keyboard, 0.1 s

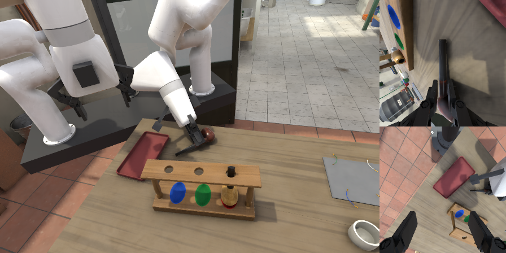R -220 247 375, 0 100 0, 92 0 40, 89. L -24 431 443, 39 71 -59, -23 69 69, 19. Camera 462, -7 66 75, 99 10 0

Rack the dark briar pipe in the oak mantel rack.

-
